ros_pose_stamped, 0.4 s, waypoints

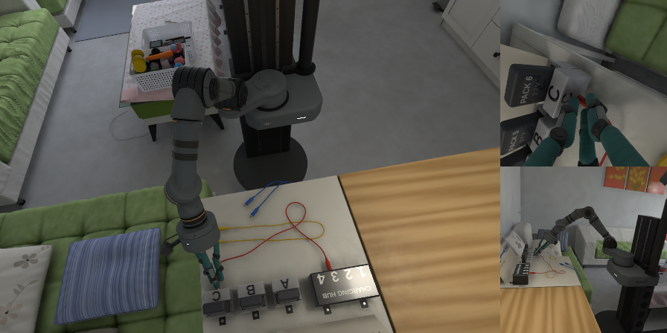R 675 -265 800, 61 6 -79, -31 -90 -30, 14. Base. Camera 790 -115 1582, -50 0 -86, 15 99 -9
pose: {position: {x: 0.6746, y: -0.2649, z: 0.7998}, orientation: {x: -0.925, y: 0.202, z: -0.308, w: 0.098}}
gripper: {position: 0.0138}
base: {forward: 0.0000, left: 0.0000, turn_left: 0.000}

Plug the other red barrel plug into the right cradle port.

pose: {position: {x: 0.6887, y: -0.2637, z: 0.8008}, orientation: {x: -0.923, y: 0.202, z: -0.313, w: 0.098}}
gripper: {position: 0.0000}
